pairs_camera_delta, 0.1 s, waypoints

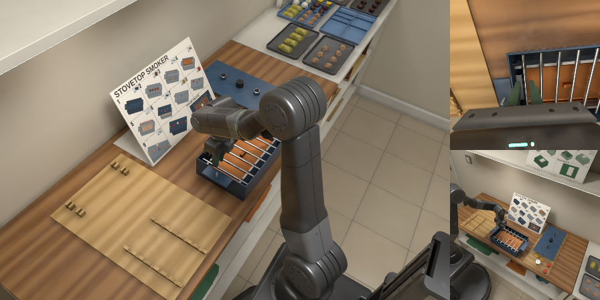R -23 34 1219, -7 66 75, 56 -59 58, 17. Base. Camera 1036, 7 -66 -75

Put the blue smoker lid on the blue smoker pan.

position x=+2 y=-18 z=-22 | base forward=+0 left=+0 turn_left=+0.0
